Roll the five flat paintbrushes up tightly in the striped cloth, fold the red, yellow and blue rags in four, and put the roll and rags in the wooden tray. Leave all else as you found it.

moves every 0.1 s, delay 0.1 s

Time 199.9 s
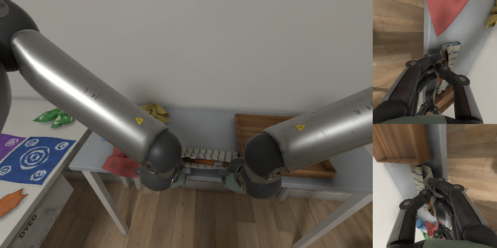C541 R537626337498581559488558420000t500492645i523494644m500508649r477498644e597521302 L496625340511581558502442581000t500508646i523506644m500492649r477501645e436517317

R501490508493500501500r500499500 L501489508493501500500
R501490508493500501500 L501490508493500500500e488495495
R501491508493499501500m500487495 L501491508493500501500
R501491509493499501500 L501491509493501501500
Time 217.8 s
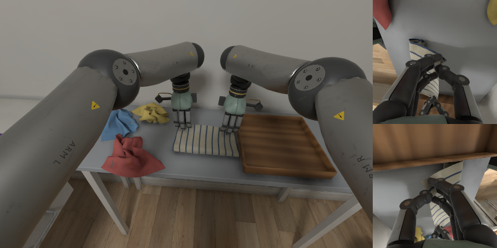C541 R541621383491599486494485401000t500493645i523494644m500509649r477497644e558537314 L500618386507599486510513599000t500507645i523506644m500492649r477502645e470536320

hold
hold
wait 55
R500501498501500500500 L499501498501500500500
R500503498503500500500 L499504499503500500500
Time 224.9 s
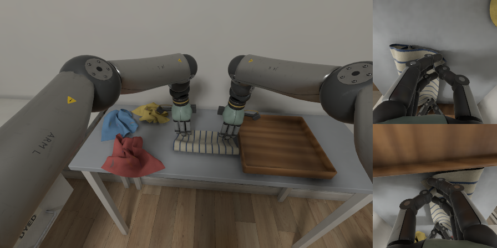C541 R542631386491600501491500400000t500493645i523494644m500509649r477497644e572539314 L500630390509600499508500600000t500507645i523506644m500491649r477502644e460540323

hold
hold
hold
hold
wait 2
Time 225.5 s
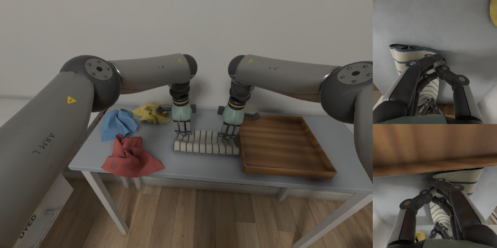C541 R542631386491600501491500400000t500493645i523494644m500509649r477497644e572539314 L500630390509600499508500600000t500507645i523506644m500491649r477502644e460540323

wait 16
Rt500511495 Lm500513495
Rt500506497i500506502m500492496r500505501 Lt500494496i500494501m500508496r500495501
Rt500494499i500517503m500503497r500515502 L500499499t500506499i500483503m500497498r500486502
Rt500486500i500520502m500511497r500518501 Lt500515500i500482502m500489498r500479502
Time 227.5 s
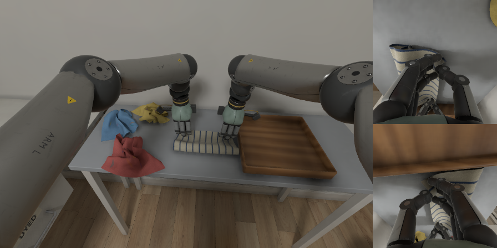C541 R542631386491600501491500400000t500493645i523497645m500509649r477500645e572539314 L500630390509600499508500600000t500507645i523503645m500491649r477500645e460540323

Rt500483501i500518501m500512498r500519501 Lt500516500i500479501m500487498r500482501
Rt500488501i500514501 Lm500490499
Lt500506500
hold
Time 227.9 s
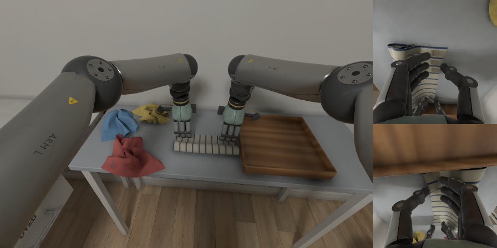C541 R542631386491600501491500400024t500479645i523518647m500520646r477519646e572539314 L500630390509600499508500600024t500521645i523481646m500480646r477480646e461540323

Ri500502500
R500499499 L499499499
R500499500
R500498501 L499498500
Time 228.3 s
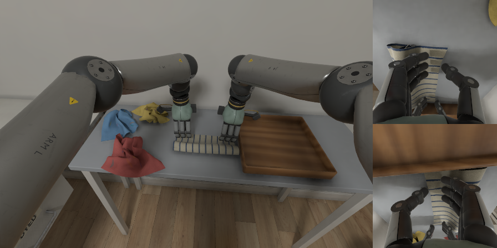C541 R542631386491600501491500400027t500477645i523521647m500521646r477521646e572539314 L500630390509600499508500600026t500523645i523479646m500479646r477479646e461540323

R500498501500500499500 L499498500501500500500
R500498500 L500498500
R500498500 L499498500
hold
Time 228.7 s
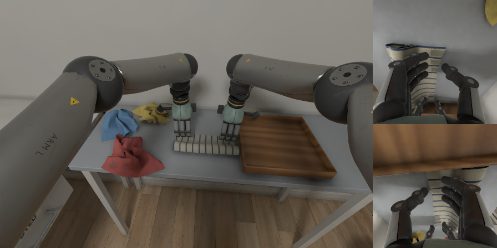C541 R542631387492600501491500400027t500477645i523521647m500521646r477521646e570539315 L500630391509600500508500600026t500523645i523479646m500479646r477479646e461540323

L499499499
R500500498500499500500
hold
R499499499500500500500
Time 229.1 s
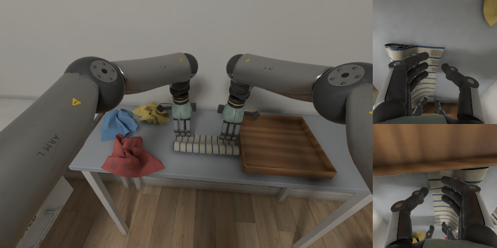C541 R542631387492600500492500400027t500477645i523521647m500521646r477521646e569539315 L500630391509600500508500600026t500523645i523479646m500479646r477479646e462540322

hold
R500499498
Rt500499500i500501500m500501500r500501500 Lt500502500i500498500m500499500r500498500
R500496498t500495500i500505500m500504500r500505500 L500496498t500505500i500495500m500495500r500495500
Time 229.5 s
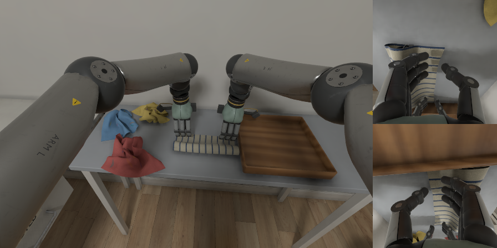C541 R542631388492600500492500400027t500477645i523521647m500522646r477521646e569539315 L500630391509600500508500600026t500523645i523479646m500479646r477479646e462540322

R500493498t500492500i500508500m500508500r500508500 L500493498t500508500i500492500m500492500r500491500
R499487498t500489500i500511500m500510500r500511500 L500488497t500511500i500490500m500489500r500489500
R499483496t500488500i500511500m500511500r500511500 L500483496t500512500i500489500m500489500r500489500
R497481490t500488500i500512500m500512500r500512500 L501481490500500501500t500512500i500488500m500488500r500489500
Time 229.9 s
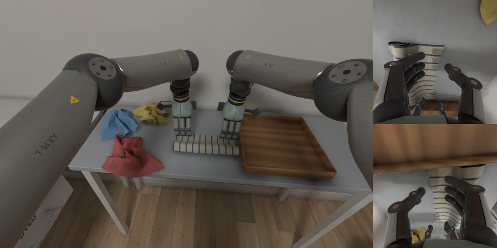C541 R541627388492600501492500400044t500469645i523530647m500530647r477530646e569538314 L500626391509600500508500600044t500531645i523470646m500470646r477469646e462539322

R496483483500500499500t500488500i500512500m500512500r500512500 L501484482t500512500i500488500m500488500r500488500
R496488477t500490500m500509500 L502489476500500502500t500509500
R495493475500500498500 L502493474
R496495476 L502496475
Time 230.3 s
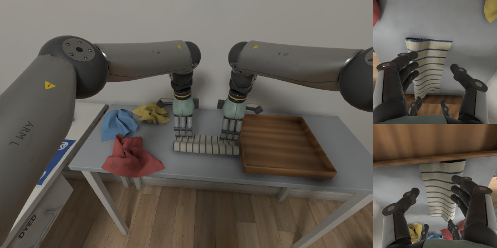C541 R540621380493600501492500400068t500457645i523542647m500542647r477542646e575531312 L502620384507600500508499600068t500543645i523458646m500457646r477457647e457532322

R496496479500500499500 L501496478500500501500
R497497485 L500497484
R498498490499500499500 L500498490
L500499495
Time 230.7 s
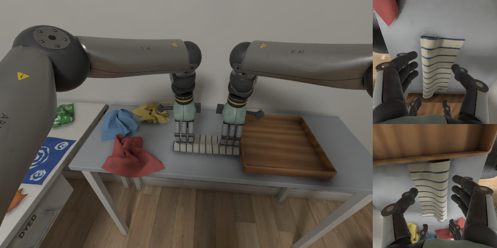C541 R539620373494600501492501400072t500454645i523543647m500544647r477543646e582528310 L502619376505600500508499600071t500545645i523457646m500456646r477456646e450528321

R499499497500500500500
hold
L500499498
R500499499
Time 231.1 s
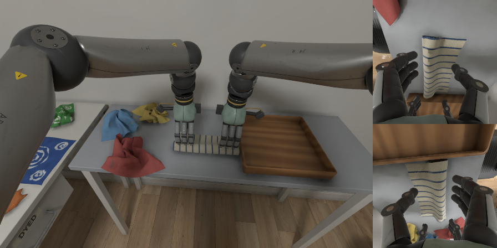C541 R538619372495600501492500400072t500454645i523543647m500544647r477543646e582528310 L502619376505600500508500600071t500545645i523457646m500456646r477456646e449528321

hold
hold
L500499500
hold
hold
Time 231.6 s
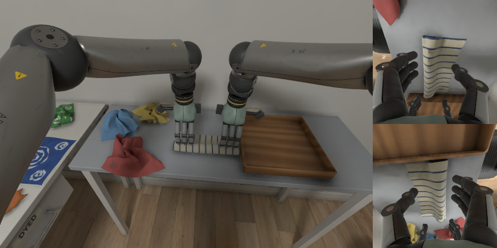C541 R539619372495600501492500400072t500454645i523543647m500544647r477543646e582528310 L502619376506600500508500600071t500545645i523457646m500456646r477456646e449528321

hold
R499501498t500503500i500497500m500497500r500497500 L499501498500500501500t500497500i500503500m500503500r500503500
R499503498500500499500t500501500i500499500m500499500r500499500 L499503497i500502500m500502500r500502500
R499506497t500505500i500497500m500497500r500497500 L500507496500500501500t500493499i500504500m500504500r500503500
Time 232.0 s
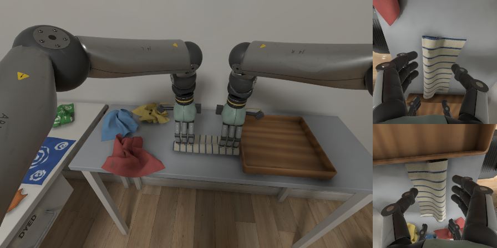C541 R538620372495600501492500400070t500455645i523542647m500543647r477542646e582528310 L502619376505600500508500600069t500544645i523458646m500457646r477457646e450528321

R499509496500500498500t500502500 L500510496500501501500t500498500i500502500m500502500r500502500
R498512496500500498500i500499500 L500512495500501502500t500497500i500502500m500502500r500503500
R498514496500500498500t500506499i500496499m500496500r500496500 L500513495500500502500t500501500i500501500r500501500
R499515497t500502500i500499500m500499500r500499500 L500514496i500500501
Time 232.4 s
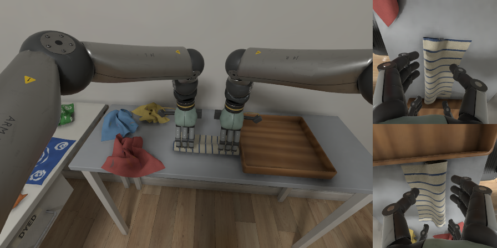C541 R538625371497600500492500400066t500457645i523541647m500541647r477540646e581530311 L503624374502600499509500600063t500540645i523460646m500460646r477460646e451530322

R499514498500500499500t500500499 L500514497500500501500i500499500
R500513498t500498500i500501500r500501500 L499513498i500499500
R500511498 L500511499i500500499
R500507499 L500508499
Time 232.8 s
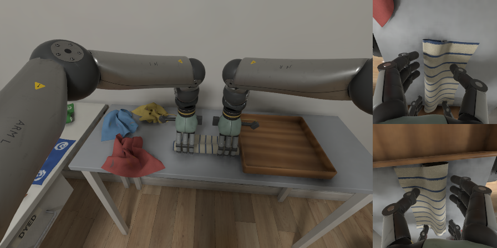C541 R538631371499600500492500400063t500459645i523540647m500539647r477539646e580533312 L503630373501600499509501600063t500541645i523460647m500460646r477460646e452534322

R500504499 L500504498
L499501498
Li500500501
hold
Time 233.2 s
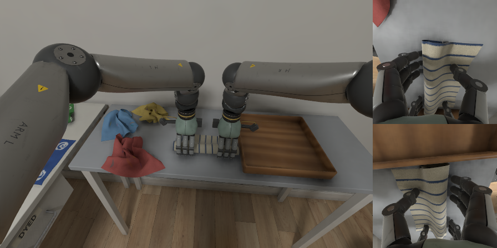C541 R538633371499600500492500400064t500458645i523540647m500539647r477540646e580535312 L503632373501600499509501600063t500541645i523460646m500460646r477460646e452535323

hold
hold
hold
R499499500
hold
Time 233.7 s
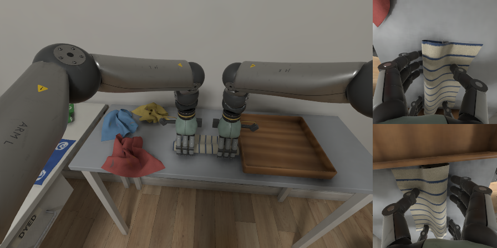C541 R538633371499600500492500400064t500458645i523540647m500539647r477540646e580535312 L503632373501600499509501600063t500541645i523460647m500460646r477460647e452535323

R500499499
hold
hold
hold
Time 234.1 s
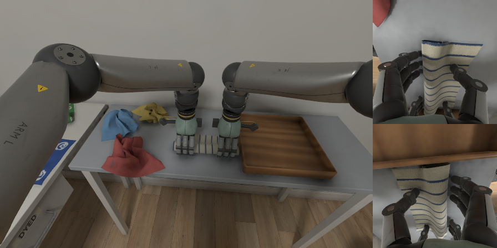C541 R538633371499600500492500400064t500458645i523540647m500539647r477540646e580535312 L503632373501600499509501600063t500541645i523460647m500460646r477460646e452535323

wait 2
Rt500502500i500498500m500498500r500498500 Lt500498500i500502500m500502500r500502500
Rt500505500i500495500m500495500r500495500 Lt500495500i500505500m500505500r500505500
hold
Rt500505500i500495500m500495500r500495500 Lt500495500i500505500m500505500r500505500
Rt500505500i500495500m500495500r500495500 Lt500495500i500505500m500505500r500505500
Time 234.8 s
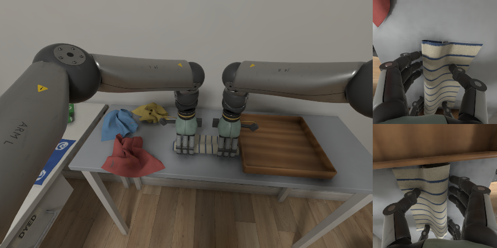C541 R538633371499600500492500400057t500461645i523536647m500536647r477536646e580535312 L503632373501600499509501600057t500538645i523463647m500464646r477463647e452535323

Rt500505500i500495500m500495500r500495500 Lt500495500i500505500m500505500r500505500
Rt500505500i500495500m500495500r500495500 Lt500495500i500506500m500505500r500505500
Rt500505500i500495500m500495500r500495500 Lt500495500i500506500m500505500r500505500
Rt500505500i500495500m500495500r500495500 Lt500495500i500506500m500505500r500505500
